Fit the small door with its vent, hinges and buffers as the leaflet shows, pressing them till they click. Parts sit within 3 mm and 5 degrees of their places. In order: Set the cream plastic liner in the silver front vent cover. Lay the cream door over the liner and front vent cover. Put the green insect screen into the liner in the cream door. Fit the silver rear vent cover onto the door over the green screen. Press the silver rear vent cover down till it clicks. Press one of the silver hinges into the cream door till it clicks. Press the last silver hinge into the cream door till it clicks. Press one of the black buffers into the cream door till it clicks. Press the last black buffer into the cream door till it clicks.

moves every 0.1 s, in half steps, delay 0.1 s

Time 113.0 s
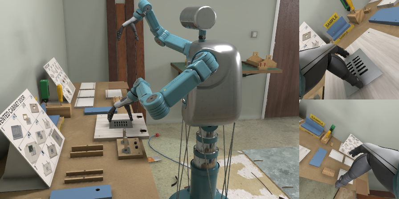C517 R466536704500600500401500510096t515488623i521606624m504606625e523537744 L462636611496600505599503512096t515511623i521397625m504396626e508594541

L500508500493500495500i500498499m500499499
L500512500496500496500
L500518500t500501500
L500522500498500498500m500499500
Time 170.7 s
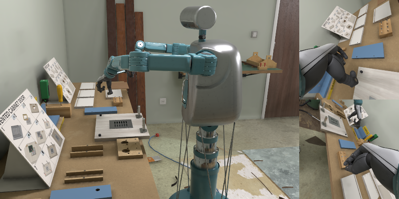C517 R470603738500600500442499419000t508538623i521551626m503554626e552559764 L436610644498600502578503438032t516486608i516421609m506457574e489550564

Rt503483500i500520499
Rt504493499
Rt503498500i500504499
Rt502500500
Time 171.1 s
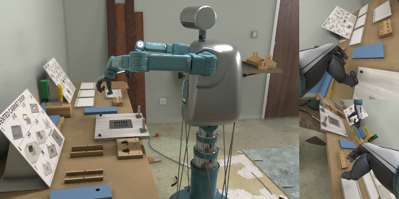C517 R470603738500600500442499419049t510514624i521578626m504578626e552559764 L436610644498600502578502438032t516486608i516421609m506457574e489550564

Rt502500500m500501499
hold
hold
Rt501500500
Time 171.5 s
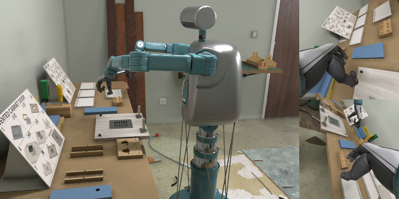C517 R470603738500600500442499419050t513514624i521579626m504579625e552559764 L436610644498600502578502438032t516486608i516421609m506457574e489550564

hold
Rt501500500
hold
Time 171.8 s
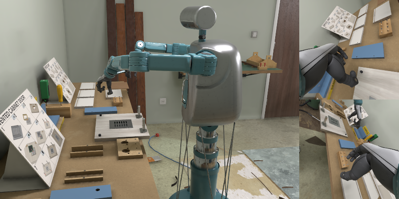C517 R470603738500600500442499419051t514514624i521579626m504579625e552559764 L436610644498600502578502438032t516486608i516421609m506457574e489550564

Rt501500500
done
